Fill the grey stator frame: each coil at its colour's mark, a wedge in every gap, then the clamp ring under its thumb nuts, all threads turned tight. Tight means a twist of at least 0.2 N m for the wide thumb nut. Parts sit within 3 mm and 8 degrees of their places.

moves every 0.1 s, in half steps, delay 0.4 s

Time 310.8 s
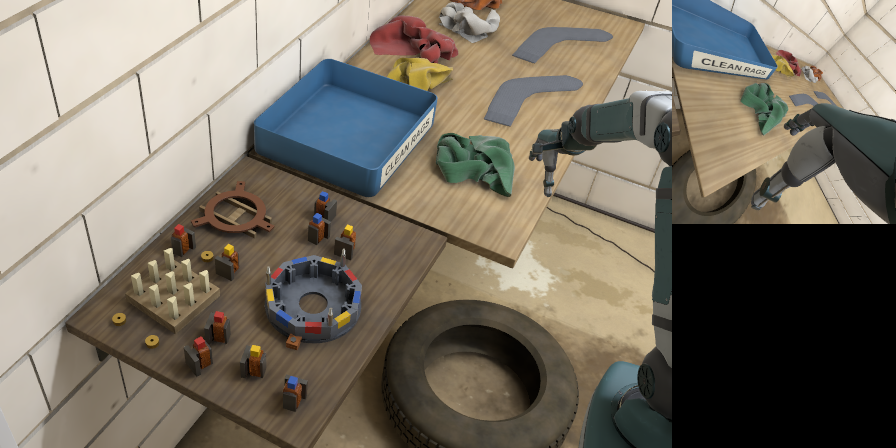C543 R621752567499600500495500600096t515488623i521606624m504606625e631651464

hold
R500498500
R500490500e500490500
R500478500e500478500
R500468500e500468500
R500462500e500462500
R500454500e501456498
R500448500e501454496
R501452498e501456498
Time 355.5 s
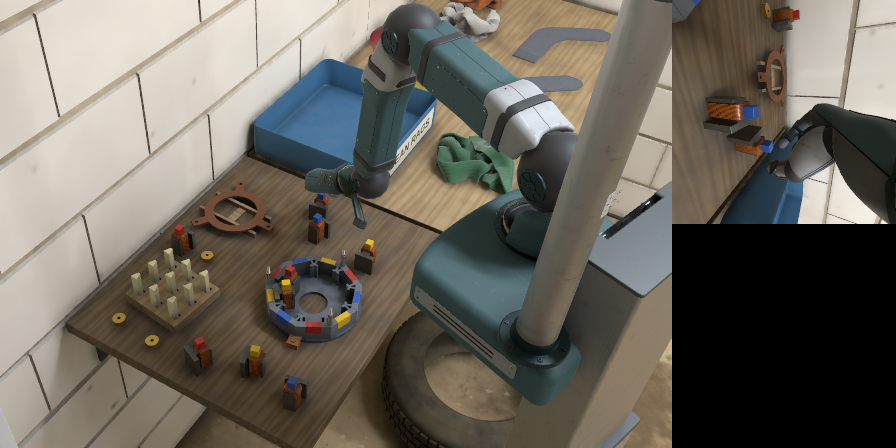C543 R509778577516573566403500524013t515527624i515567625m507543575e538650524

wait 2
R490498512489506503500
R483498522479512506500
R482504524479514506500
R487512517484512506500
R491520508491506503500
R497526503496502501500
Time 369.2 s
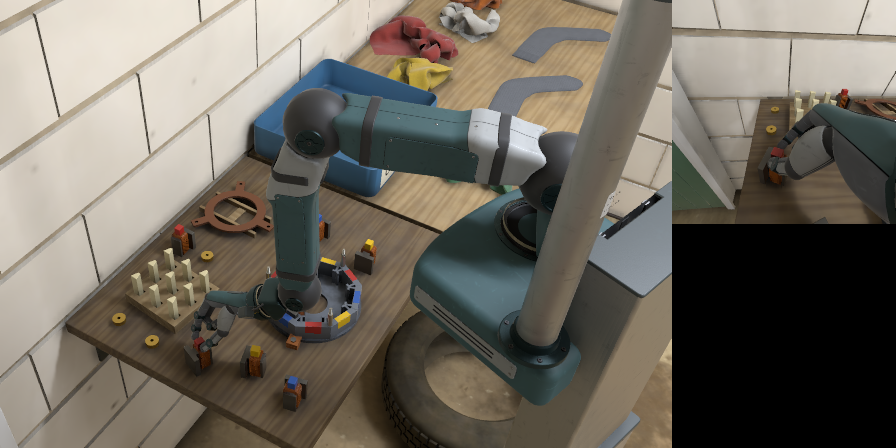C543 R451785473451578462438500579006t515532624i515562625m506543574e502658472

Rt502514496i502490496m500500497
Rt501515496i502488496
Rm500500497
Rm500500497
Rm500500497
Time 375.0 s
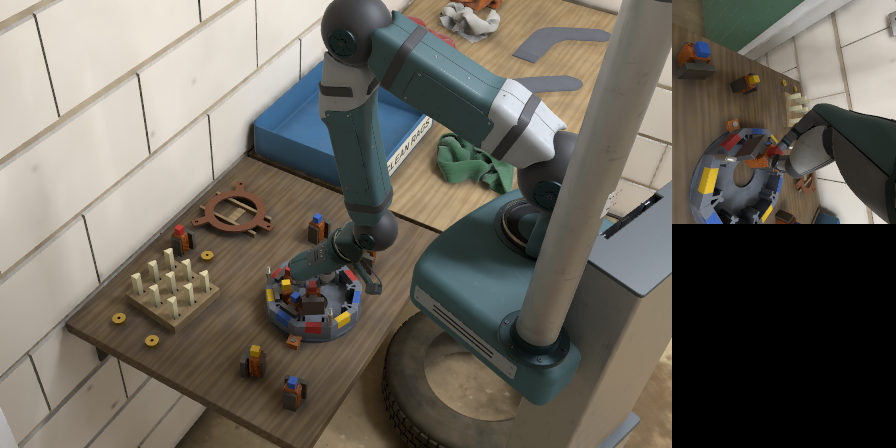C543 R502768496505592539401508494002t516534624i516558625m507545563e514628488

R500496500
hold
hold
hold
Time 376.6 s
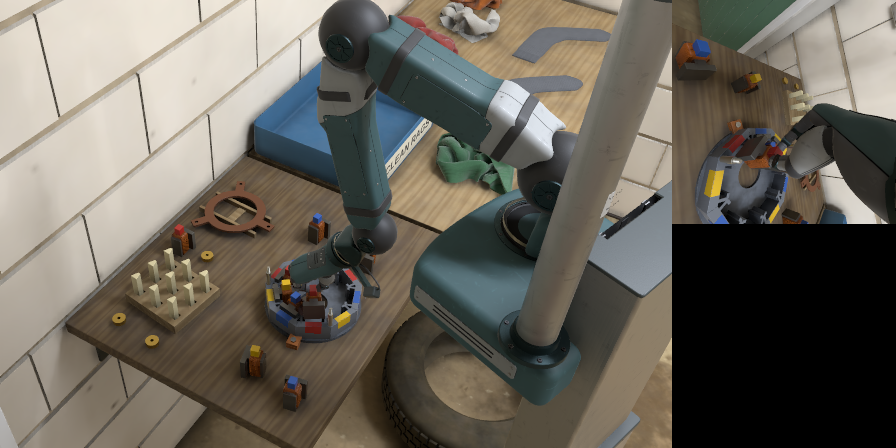C543 R502770496506593537400508496002t516534624i516558625m507545563e513631489

R499502498
R500504500
R503506503501500502500
hold
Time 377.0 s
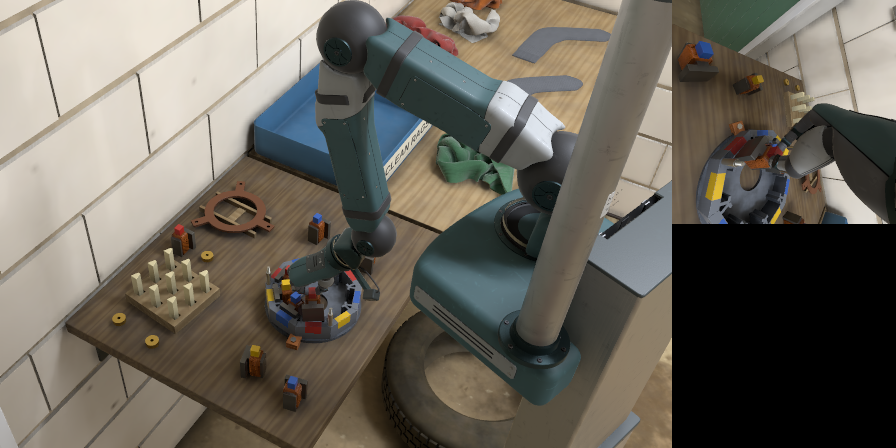C543 R502771495505593537400508495002t516534624i516558625m507545563e512632488

hold
R502498501500500500500
hold
hold
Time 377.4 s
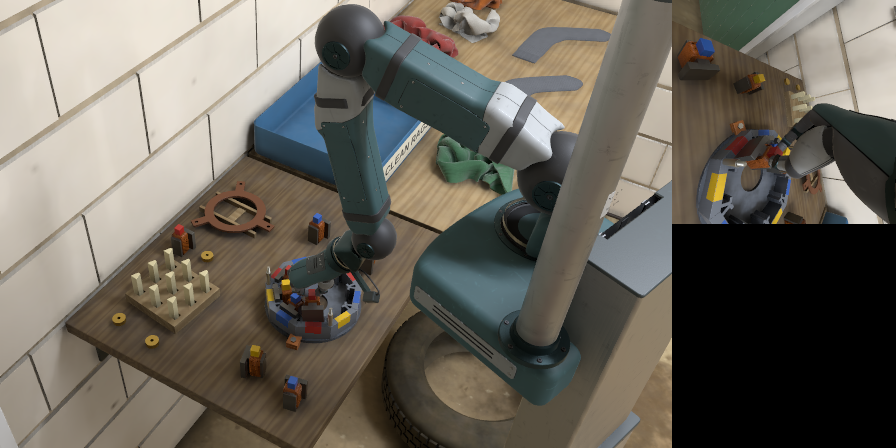C543 R502773495505593538400507495002t516534624i516558625m507545563e512634488

R503504505501502502500
R506510508t498513496
R506516508503502505500
R504520507505502506500
R505524506504502507500
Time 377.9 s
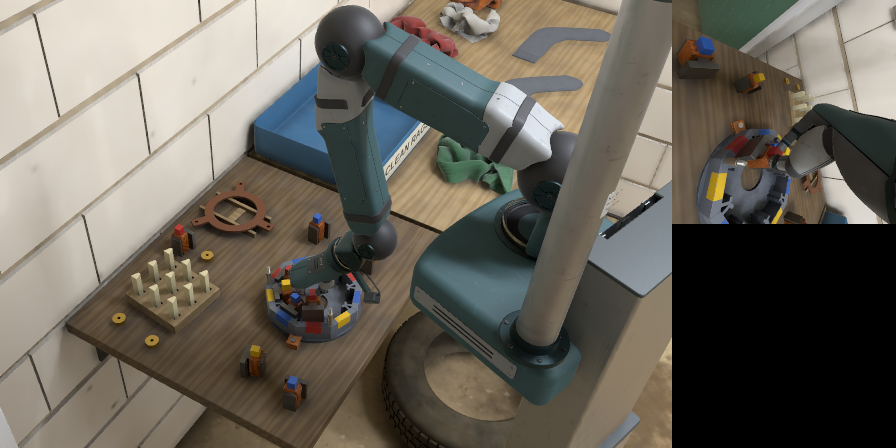C543 R502773496505592538400507495002t516534624i516558625m507545563e512634489

R503526503505500506500t500509497i502490497
R504522501503500503500t500503499i501497499
R502516501501500502500t500499500i500501500
R502508501501500502500t500497500i499503500
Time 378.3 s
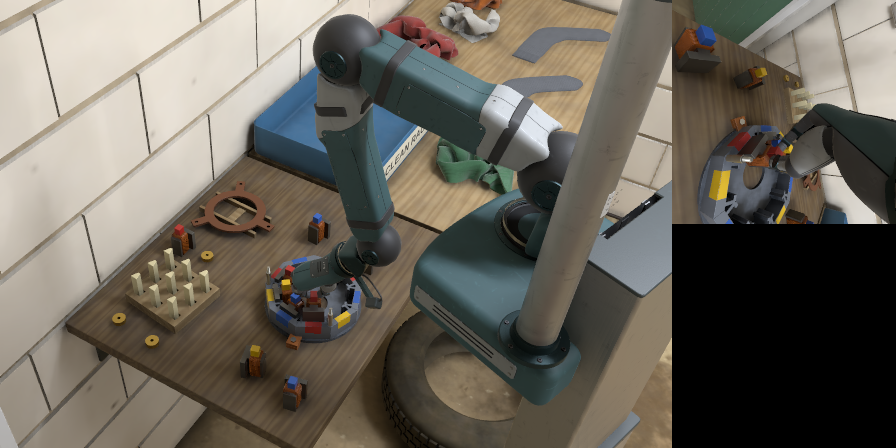C543 R503776497502592539400504497002t515534624i516558625m507545563e511640491

Rt500495500i499505500
R500500500t500494500i499507500m500501503
Rt500497500m500499504
Ri500503500m500499508
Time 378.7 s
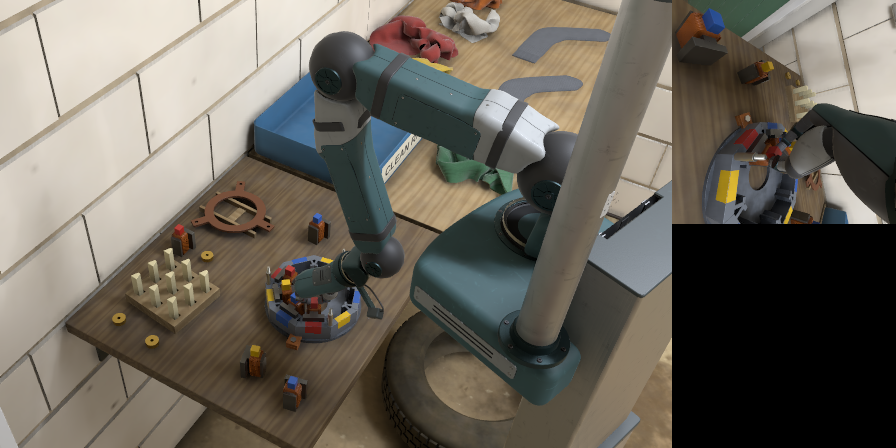C543 R503781498499591541400501497004t515533624i516559626m507545563e510647492

R499490498498500499500t500499500i500502500m500500505
R492464491496502501500m500501504
R478448475487506502500m500500502
R452458444471512506500t500499500m499500502
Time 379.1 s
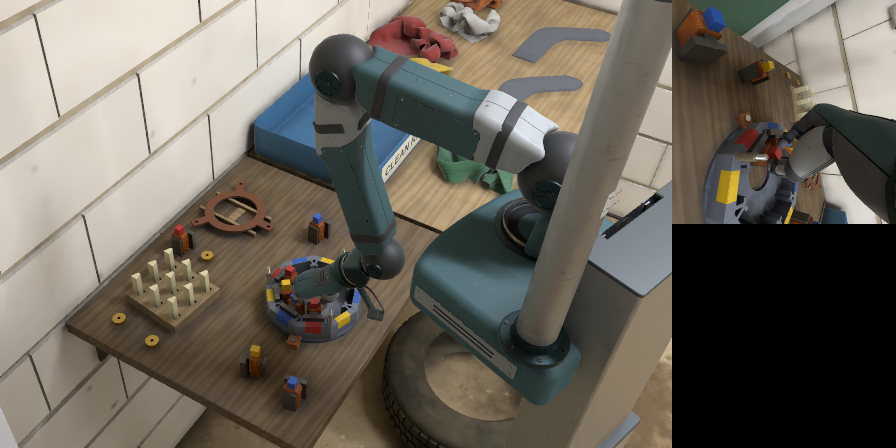C543 R503781498499591542400500497013t515528624i515565626m507545565e510647492

R427486417458520506500m499500502
R412516403452526506500m500500502
R416528404453526503500m500500502
R436518422465522500500
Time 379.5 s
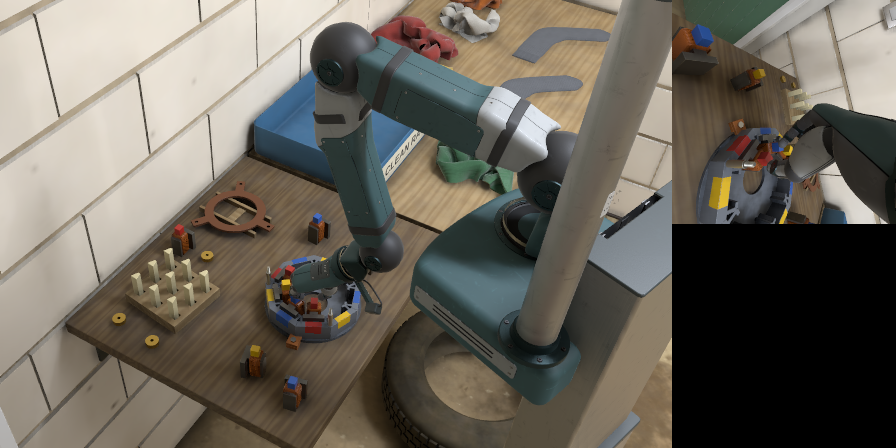C543 R501775495499593537400499499014t515527624i515568626m507544571e510640489

R459504448477514499500m500500501
R483500474489508501500
R495500490
hold
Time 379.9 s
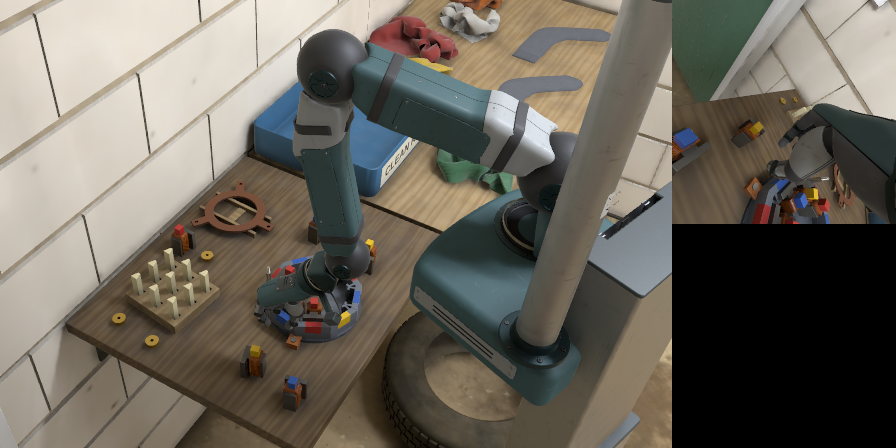C543 R485777476499600507401498516014t515527624i515568626m506544573e506637474

hold
hold
R489506501502498501500
R480514502502496499500
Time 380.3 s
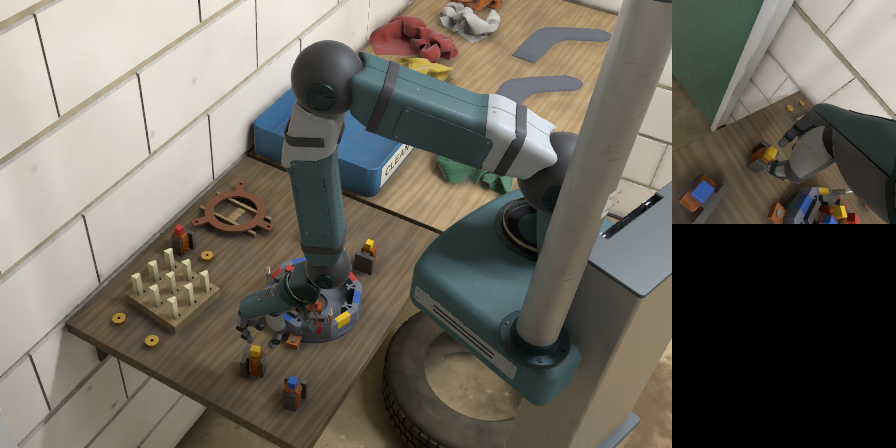C543 R480777469499600496403500523014t515526624i515568626m506544574e504637468

R485522502
R493526502
R499524502
R500518500
R500510500
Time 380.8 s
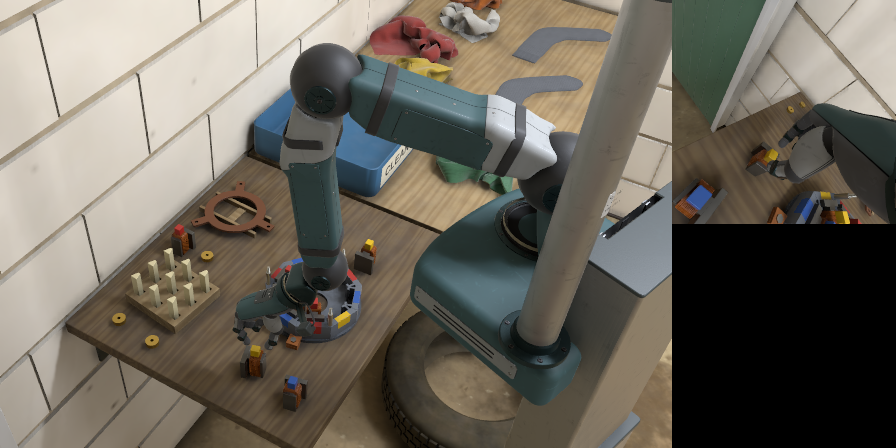C543 R478779469500600497402500522014t515526624i515568626m506544574e504638468

hold
hold
Rt500505500i500494500
hold
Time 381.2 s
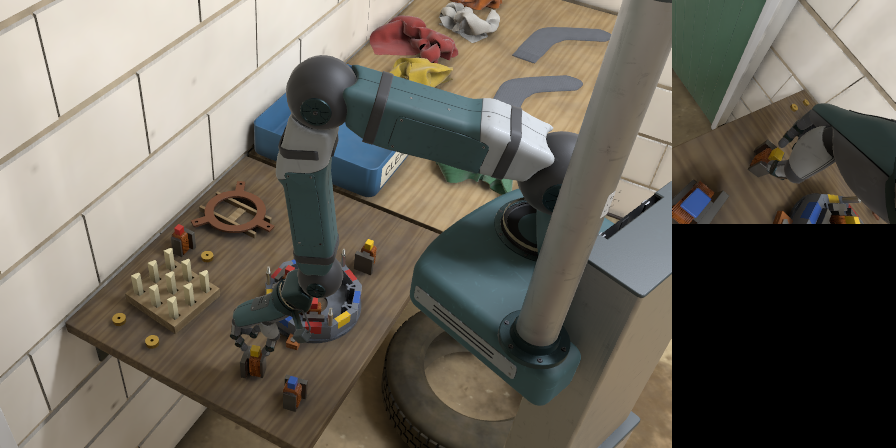C543 R477784469500600497402501521014t515526624i515568626m506544574e503643468

Rt500505500i500494500
Rt500504500i501494500
Rt500504500i501494500
Rt500499500i501494500
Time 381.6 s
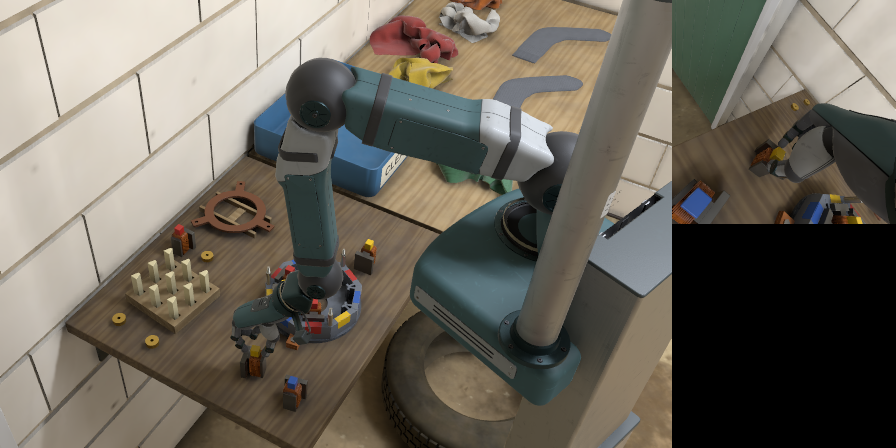C543 R477784469500600497402500521011t515528624i515565626m506544574e503643468

Rt500504499i500495498
Rt501510497i501491496m500500497
Rt501515496i502488495
Rm500500497
